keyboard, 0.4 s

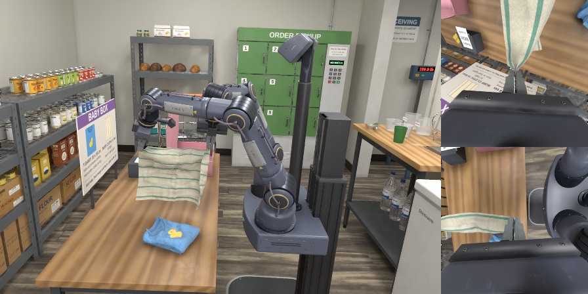R -27 375 1213, -9 92 37, 100 8 3, 3. L -290 391 1209, -29 88 37, 0 38 -92, 3. Base. Camera 666, 1 30 95, 100 -4 0

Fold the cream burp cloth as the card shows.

R> d1 f26 w9 q1 j3 z3 L> f23 w5 e1 l1 z3
